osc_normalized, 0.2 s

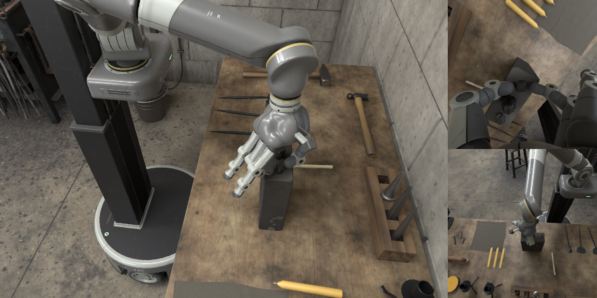R 539 -372 236, 4 -12 -99, -86 -50 3, 30, tips 0 -28 158, 30 115 165, 0 25 160, -30 112 167. Camera 487 -876 846, -10 67 -74, 99 13 -1

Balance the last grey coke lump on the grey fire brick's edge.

[0.000, -0.001, 0.009, 0.000, 0.000, 0.000, 0.56, 0.000, 0.000, 0.000, 0.000, 0.023, -0.025, 0.000, 0.000, 0.000, 0.000, 0.043, -0.038]
